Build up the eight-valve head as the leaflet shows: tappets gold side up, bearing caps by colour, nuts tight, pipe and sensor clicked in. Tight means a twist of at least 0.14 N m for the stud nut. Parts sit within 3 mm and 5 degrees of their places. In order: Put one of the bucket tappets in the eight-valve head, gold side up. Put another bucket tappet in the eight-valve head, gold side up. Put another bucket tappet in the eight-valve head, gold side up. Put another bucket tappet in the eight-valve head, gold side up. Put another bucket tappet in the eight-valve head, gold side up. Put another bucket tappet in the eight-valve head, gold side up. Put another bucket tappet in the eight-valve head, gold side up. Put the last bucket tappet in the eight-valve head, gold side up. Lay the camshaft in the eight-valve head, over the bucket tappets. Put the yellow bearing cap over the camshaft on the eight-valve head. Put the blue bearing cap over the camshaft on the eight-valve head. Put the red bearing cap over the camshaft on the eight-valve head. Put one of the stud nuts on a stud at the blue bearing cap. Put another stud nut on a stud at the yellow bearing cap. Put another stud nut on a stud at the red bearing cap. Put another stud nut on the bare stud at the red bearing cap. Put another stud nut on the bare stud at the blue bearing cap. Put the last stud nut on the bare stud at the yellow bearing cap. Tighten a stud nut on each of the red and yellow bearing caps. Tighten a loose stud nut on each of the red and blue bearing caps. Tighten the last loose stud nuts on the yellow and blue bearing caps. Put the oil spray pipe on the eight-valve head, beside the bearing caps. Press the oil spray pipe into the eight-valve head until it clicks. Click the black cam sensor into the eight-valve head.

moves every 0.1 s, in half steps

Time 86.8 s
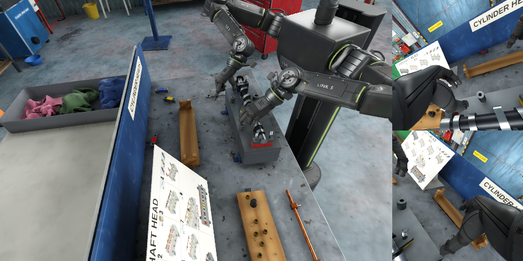C548 R519646430502598480409493459059t512490603i512586605m505537563r492534555l482533550e517585518 L537645389485597518591507540036t512485604i520436605m505436605r492466556l482467550e617590336

hold
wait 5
R484506516500506500500
R463516533503512499500
R432532558506520499500
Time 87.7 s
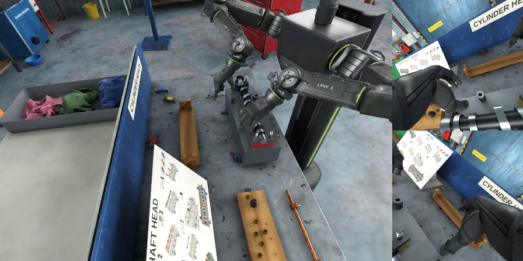C548 R518647431501598480408493461058t512490603i513585605m505537563r492534555l482533550e517586520 L537645389485597518591507540036t512485604i520436605m505436605r492466556l482467550e617590336

R408544580508526498500e505530564
R389552594509532497500e508534570
R382556601509534497500e511534563
R378558604511536498500e510536557
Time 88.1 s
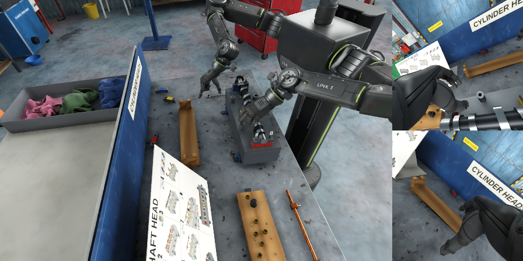C548 R500655445500599484403497476058t512490603i513585605m505537563r492534555l482533550e518591530 L537645389485597518591507540036t512485604i520436605m505436605r492466556l482467550e617591336

R377558605511536498500e509534547
R376558607511536498500e507532536
R376558607510536499500e506528528
R376558607510538499500
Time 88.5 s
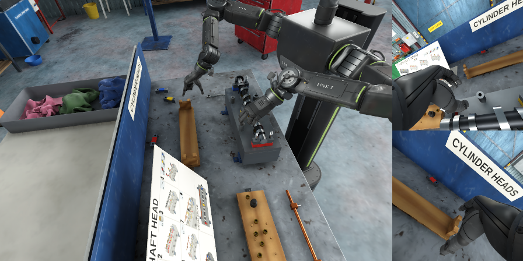C548 R480665462500599490400500496059t512490603i512586605m505537563r492534555l482533550e520596538 L537645389485597518591507540036t512485604i520436605m505436605r492466556l482467550e617590336

R374558606510538499500
R375558604511538498500e491548496
R376558602513536499500
R389556594510532499500
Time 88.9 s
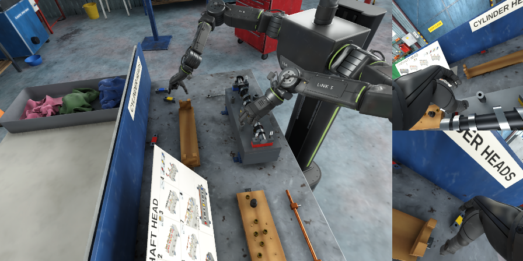C548 R460674478500600496401501516059t512490603i512586605m505537563r492534555l482533550e519603538 L537645389485597518591507540036t512485604i520436605m505436605r492466556l482467550e617590336

R406556579509528501500
R437556554506520502500
R466554530
R485540512
